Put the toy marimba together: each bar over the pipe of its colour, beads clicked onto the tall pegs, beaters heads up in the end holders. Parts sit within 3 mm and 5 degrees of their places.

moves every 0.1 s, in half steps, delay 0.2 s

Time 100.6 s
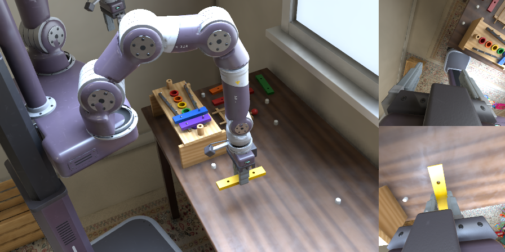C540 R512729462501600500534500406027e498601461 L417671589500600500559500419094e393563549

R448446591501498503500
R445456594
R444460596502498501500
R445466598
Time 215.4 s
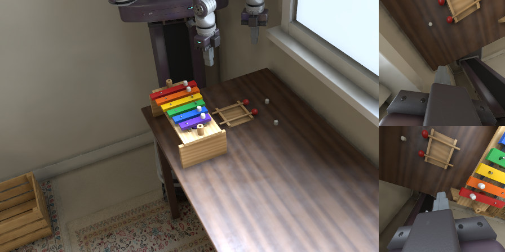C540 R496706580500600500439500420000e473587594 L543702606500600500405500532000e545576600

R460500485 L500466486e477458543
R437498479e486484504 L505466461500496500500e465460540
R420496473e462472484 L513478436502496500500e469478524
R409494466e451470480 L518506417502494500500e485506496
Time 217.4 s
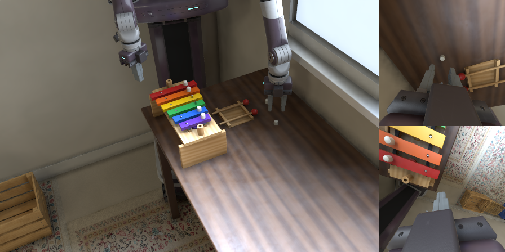C540 R432704560500600500439500420000e429579574 L555740543500600501401500513036e543624572

L501510494
hold
hold
L500504496
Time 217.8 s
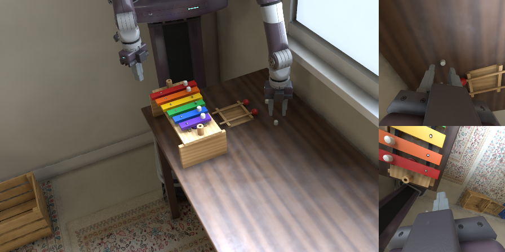C540 R432704560500600500439500420000e430579574 L556742542500600500401500513036e543626572

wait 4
R501504494 L501506494
R501504492 L501506492
R501504494 L501506494
L501504494
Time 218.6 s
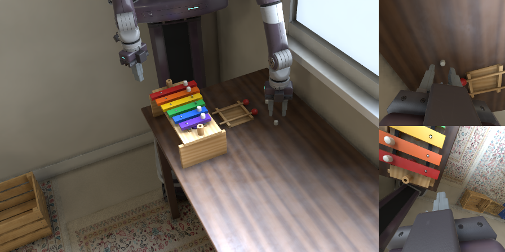C540 R432704560500600500439500420000e430580573 L556742542500600500401500513036e543626572

hold
hold
L498518496
L497532494
L497542494
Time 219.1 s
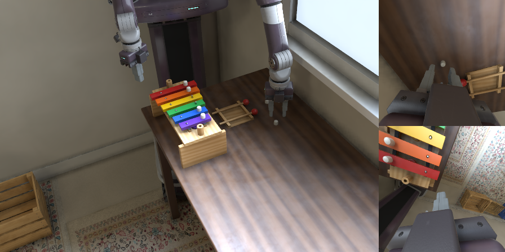C540 R433704560500600500439500420000e430580573 L556742542500600500401500513036e543627571

L497544494
L498538496
L500528496
L502518496
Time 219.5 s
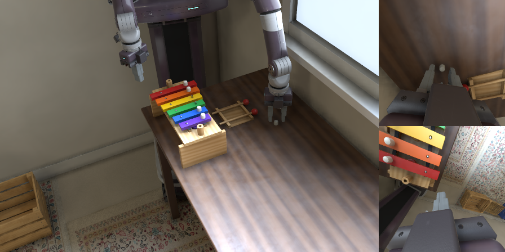C540 R433704560500600500439500420000e430580573 L555750541500600501401500513036e543635571

L502512496
hold
L500504496
hold
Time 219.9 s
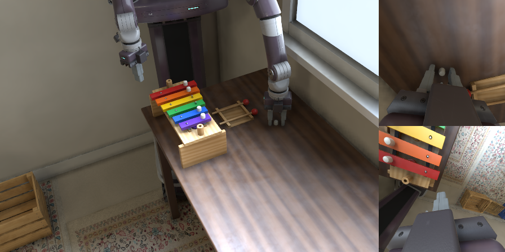C540 R433704560500600500439500420000e430580573 L555753541500600500401500513036e543637571

hold
L500504496500500500464
hold
hold
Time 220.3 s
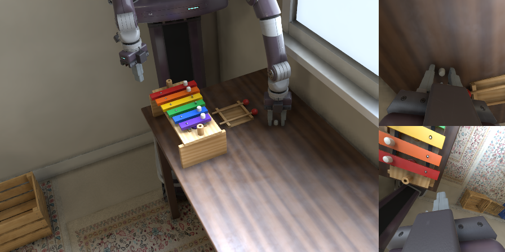C540 R433704560500600500439500420000e430580573 L555753541500600500401500513036e543637571

hold
L500500496
L498484496
L494462497
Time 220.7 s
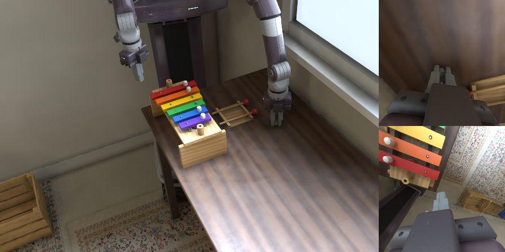C540 R433704560500600500439500420000e430580573 L555753541500600500401500513015e543637571

L471444495
L447434494
L425430493502500500500
L412432490
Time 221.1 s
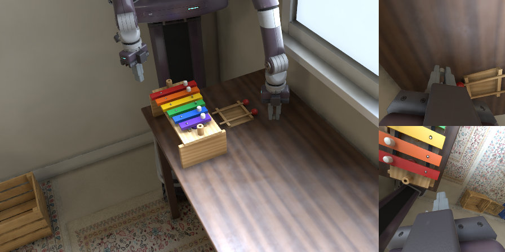C540 R433704560500600500439500420000e430580573 L550741541501600499401501513015e539625570

L404438491
L402442489
L398444490
L396446490
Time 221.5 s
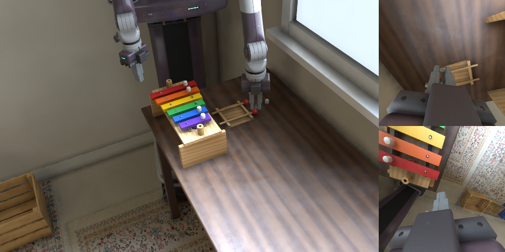C540 R432704560500600500439500420000e430580573 L530727540501600499401501513015e525610570

L394450490
L396452490
L394454490
L394456490
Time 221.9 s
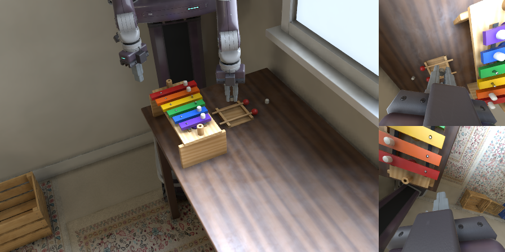C540 R432704560500600500439500420000e430580573 L509716539501600500401501513015e510601572

L404464489
L414472490
L435484492
L453494494
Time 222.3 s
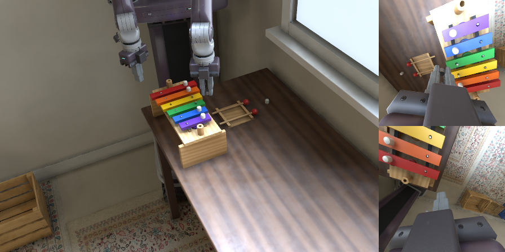C540 R432704560500600500439500420000e430580573 L489707538501600500401501513015e498596576

L477506493
L491514495
L500516496
L502514498
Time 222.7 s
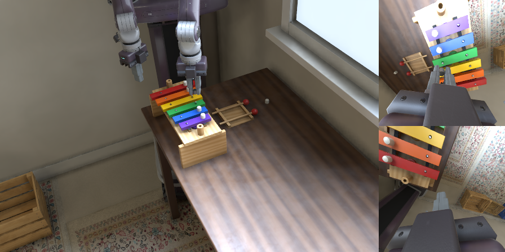C540 R432704560500600500439500420000e430580573 L482707537500600500401500513015e494597576

hold
L502506496
hold
hold
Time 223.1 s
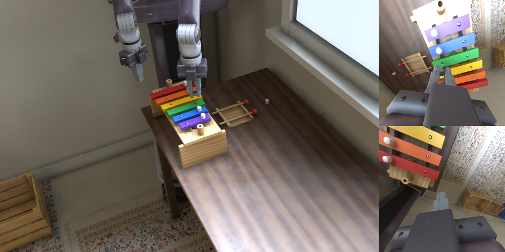C540 R432704560500600500439500420000e430580573 L482709537500600500401500513015e494598575

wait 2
L497516494
L497528490
L497530490
L499522494
L500516496
